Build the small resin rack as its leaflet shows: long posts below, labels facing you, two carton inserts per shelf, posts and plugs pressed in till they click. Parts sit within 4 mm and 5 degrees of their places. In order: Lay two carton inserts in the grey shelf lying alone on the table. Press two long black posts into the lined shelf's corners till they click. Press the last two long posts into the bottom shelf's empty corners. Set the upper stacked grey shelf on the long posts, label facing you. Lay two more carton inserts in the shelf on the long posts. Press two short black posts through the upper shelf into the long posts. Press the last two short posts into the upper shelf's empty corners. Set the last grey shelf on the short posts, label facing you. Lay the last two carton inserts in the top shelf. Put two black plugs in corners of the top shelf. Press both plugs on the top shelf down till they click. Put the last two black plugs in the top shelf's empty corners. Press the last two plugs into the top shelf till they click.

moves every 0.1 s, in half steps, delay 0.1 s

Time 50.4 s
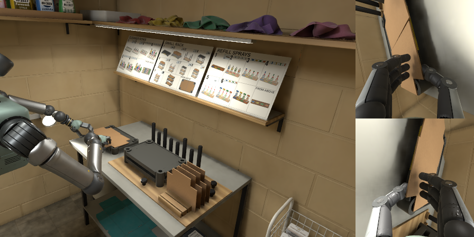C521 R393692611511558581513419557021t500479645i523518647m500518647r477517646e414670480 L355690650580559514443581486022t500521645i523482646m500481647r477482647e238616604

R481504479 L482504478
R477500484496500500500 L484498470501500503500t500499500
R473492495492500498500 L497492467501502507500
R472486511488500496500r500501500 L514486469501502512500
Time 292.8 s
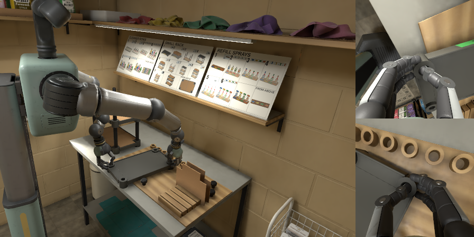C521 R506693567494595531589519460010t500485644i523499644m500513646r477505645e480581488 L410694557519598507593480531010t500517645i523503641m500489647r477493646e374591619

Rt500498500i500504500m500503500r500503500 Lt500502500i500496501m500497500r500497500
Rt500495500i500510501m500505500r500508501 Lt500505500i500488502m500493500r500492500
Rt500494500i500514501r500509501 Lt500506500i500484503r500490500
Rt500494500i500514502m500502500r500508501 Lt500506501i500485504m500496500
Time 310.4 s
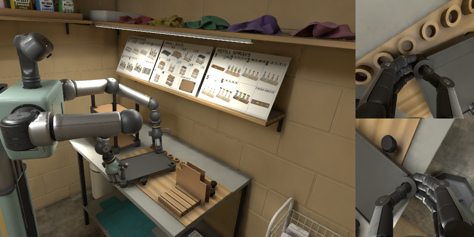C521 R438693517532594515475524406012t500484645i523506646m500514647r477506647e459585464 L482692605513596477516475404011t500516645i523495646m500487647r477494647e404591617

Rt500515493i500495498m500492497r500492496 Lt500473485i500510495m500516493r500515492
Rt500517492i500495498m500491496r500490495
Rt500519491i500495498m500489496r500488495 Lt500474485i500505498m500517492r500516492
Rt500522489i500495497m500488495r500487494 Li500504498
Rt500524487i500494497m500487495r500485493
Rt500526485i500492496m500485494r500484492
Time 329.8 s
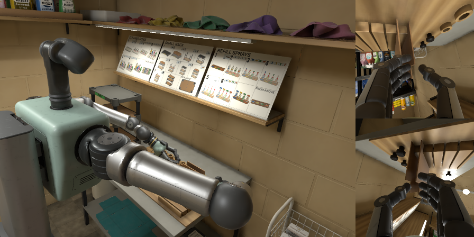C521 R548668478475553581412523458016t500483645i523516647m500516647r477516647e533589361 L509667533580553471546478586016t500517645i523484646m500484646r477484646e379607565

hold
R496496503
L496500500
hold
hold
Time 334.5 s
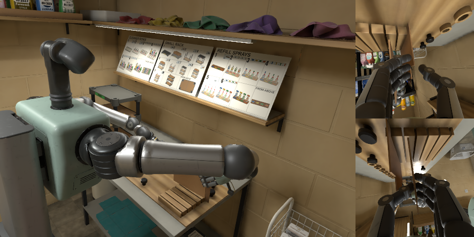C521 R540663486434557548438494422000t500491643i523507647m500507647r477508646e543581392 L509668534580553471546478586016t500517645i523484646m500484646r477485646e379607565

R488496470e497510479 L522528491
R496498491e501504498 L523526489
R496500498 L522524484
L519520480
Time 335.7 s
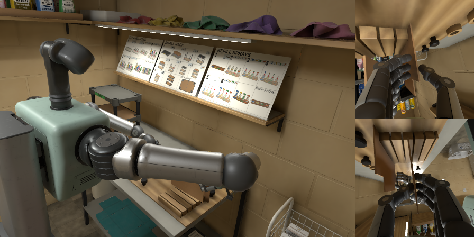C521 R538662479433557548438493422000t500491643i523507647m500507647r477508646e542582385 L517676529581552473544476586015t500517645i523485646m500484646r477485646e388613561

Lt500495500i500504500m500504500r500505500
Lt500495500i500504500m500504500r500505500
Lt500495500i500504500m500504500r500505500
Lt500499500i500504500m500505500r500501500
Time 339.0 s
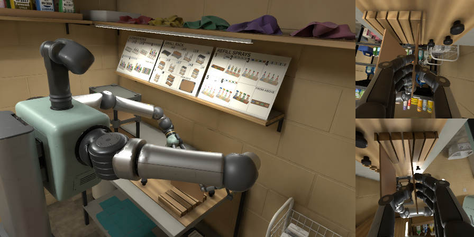C521 R538661479434557549437492423000t500491644i523507647m500507647r477507646e542582385 L518662529546557432580507559000t500507644i523491646m500491646r477492647e412595556

R478444513486540515500 L448448536484462514500
R473434518482548518500 L441438542480454517500
R475430519483550521500 L441434546478452516500
R478430520484550523500 L442434549476452517500t500489495r500511495
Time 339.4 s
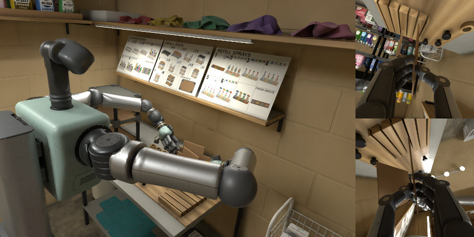C521 R534649483444556562418476448000t500491644i523507647m500507647r477507646e538584372 L508650538559555441557523579000t500507644i523491646m500491646r477492647e393596564

R478432520486550527500 L444434548473452513500
R478430522487552529500 L443434550471452512500e407498507
R478430522492550529500 L442436549470454510500e413492503
R478432522494548530500 L444434548470454507500
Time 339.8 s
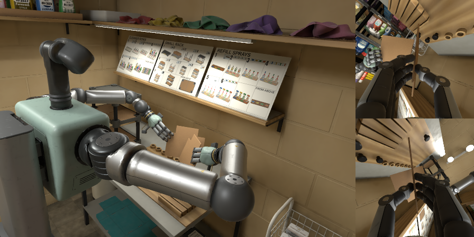C521 R530634488460553574412455485000t500491644i523507647m500507647r477507646e533584362 L496636550573552455522544587000t500507644i523491646m500491646r477492647e371596567

R480444517494540526500 L453446539472462506500
R485454512496530521500 L466458532479472505500
R492476507499518511500 L482478518489486504500
R497494501500506504500
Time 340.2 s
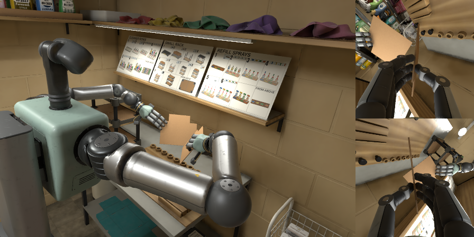C521 R526623492473551582421440510000t500491644i523507647m500507647r477507646e531584358 L487625558581548466498560580000t500507644i523491646m500491646r477492646e355594567

hold
L499498497501500498500
hold
hold
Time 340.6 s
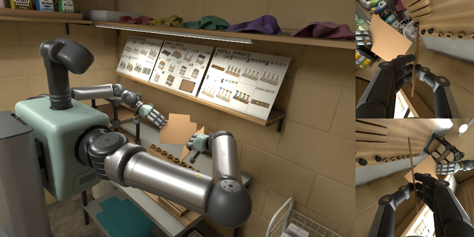C521 R527623492473550582421439511000t500491644i523507647m500507647r477507646e530584357 L487625558581548466498560580000t500507644i523491646m500491646r477492646e354594567

hold
hold
R500496500 L498496499
R498486499e503486504 L498488499e504488500
R496474498e503472504 L498476499e502478501
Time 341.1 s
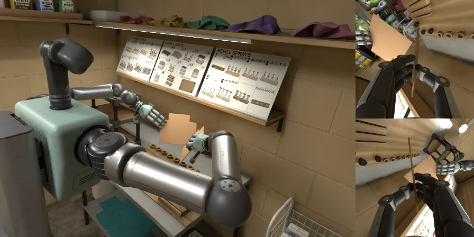C521 R527623492473550582421439511000t500491644i523507647m500507647r477507646e530584357 L487625558581548466498560580000t500507644i523491646m500491646r477492646e354594567

R496466498e503462504 L496466498t500490496i500510495r500512494e504466502
R498456499e503460504 L496458498e504460502
R498446499e503458504 L498446499e504456502
R498456499e503464504 L498456499e504464500
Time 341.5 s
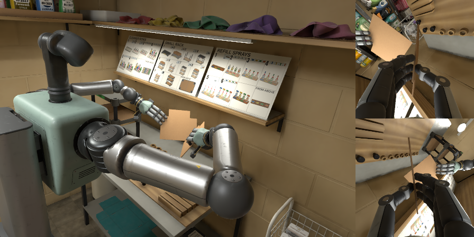C521 R527615492473550582421439511000t500491644i523507647m500507647r477507646e530577357 L487617558581548466498560580000t500508644i523491646m500492646r477493646e354587567

R498462499i500492497m500489494e503466504 L498460499e504466500
R496468498e503466504 L496468498e504468500
R498458499e503460504 L498458499e504462500
R496456498e503456504 L498454499e504458500
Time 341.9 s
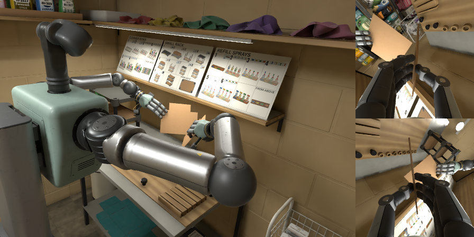C521 R527607492473550582421439511000t500491644i523507647m500507647r477507646e530569357 L487609558581548466498560580000t500508645i523491646m500492646r477493646e354579567

R496456498e503456504 L496458498e504458500
R498452499e503454504 L496454498e502456501
R498456499e503456504 L496458498e504458502
R498458499e503460504 L498458499e504460500
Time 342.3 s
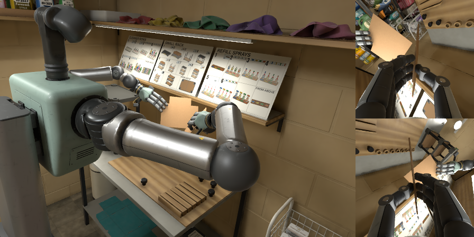C521 R527597492473550582421439511000t500491644i523507647m500507646r477507646e530560357 L487599558581548466498560580000t500508645i523491646m500492646r477493646e354570567

R496460498e503460504 L498458499e504462500
R496458498e503456504 L498456499e504460500
R498458499e503456504 L496458498e504458500
R498454499e503454504 L496456498e504456502
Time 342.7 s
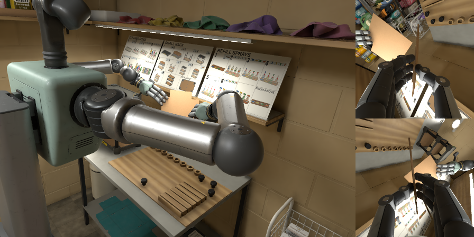C521 R526588492473550582421439511000t500491644i523507647m500507646r477507646e530551357 L487590558581548466498560580000t500508645i523491646m500492646r477493646e354561567

R496458498e503456504 L496458498e504458502
R496458498e503458504 L498460499e504460500
R498468499e503458504 L498468499e504464500
R498480499e502472505 L498480499e504476500
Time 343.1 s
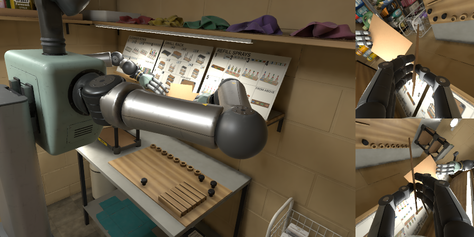C521 R526579492473550582421439511000t500491644i523507647m500507646r477507646e530541357 L487581558581548466498560580000t500508645i523491646m500492646r477493646e354551567

hold
hold
hold
hold
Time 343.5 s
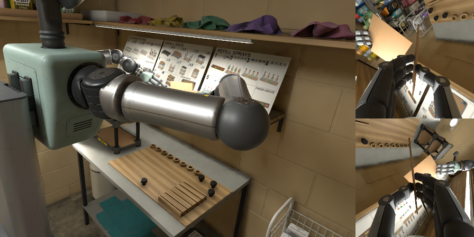C521 R527577492473550582421439511000t500491644i523507647m500507646r477507646e530538357 L488579558581548466498560580000t500508645i523491646m500492646r477493646e354548567

hold
B499502500
B498508500
B497516500
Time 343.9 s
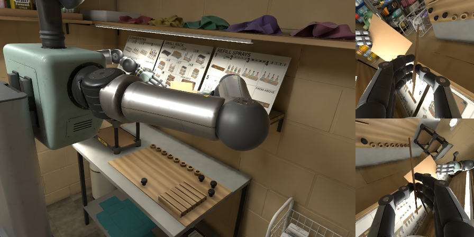C521 R526577492473550582421439511000t500491644i523507647m500507646r477507646e530538357 L487579558581548466498560580000t500508645i523491646m500492646r477493646e354548567

B495525500
B492533500
B490540499
B489546499
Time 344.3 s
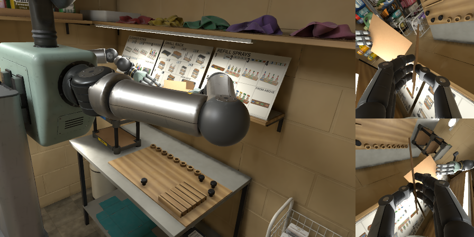C521 R516577498473550582422439511000t500491644i523507647m500507646r477507646e521538362 L477579564581548466498560580000t500508645i523491646m500492646r477493646e344548572

L495496497 B488552500
B487556500
B486562500
B486565500
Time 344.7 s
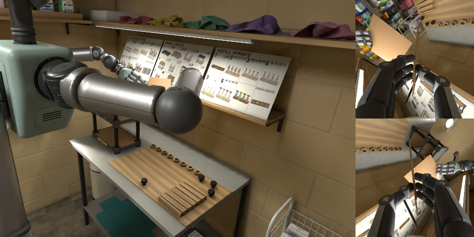C521 R495577509473550582421439511000t500491644i523507647m500507646r477507646e501538373 L455579575581548466498560580000t500508645i523491646m500492646r477493646e324548582

Rt500511496i500491496 B485568500
B484568499
B484567499
B484569500
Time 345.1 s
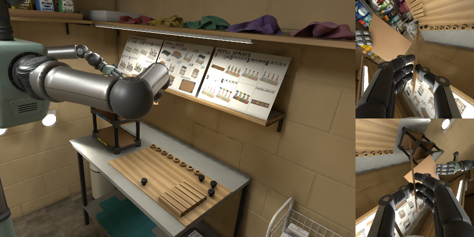C521 R467576524473550582421439511000t500491644i523507647m500507646r477507646e475538387 L428579590581548466498560580000t500508645i523491646m500492646r477493646e299548597

B485566500
B486563500
B487558500
B487556500
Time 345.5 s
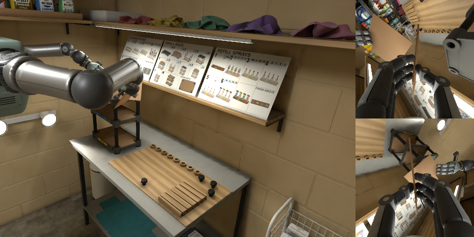C521 R441576538473550582421439511000t500491644i523507647m500507646r477507646e448538401 L402579604581548466498560580000t500508645i523491646m500492646r477493646e273548611

B489550499
B490544500
B491537500
B493529500
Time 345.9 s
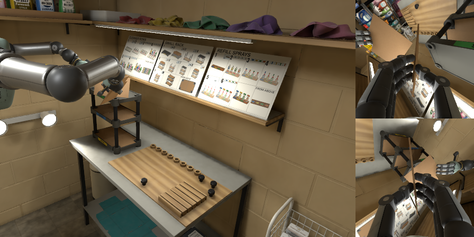C521 R422576548473550582421439512000t500491644i523507647m500507646r477507646e428538412 L383579615581548466498560580000t500508645i523491646m500492646r477493646e253548622

B496521500
Lt500490496m500509496r500513494 B497513500
hold
hold
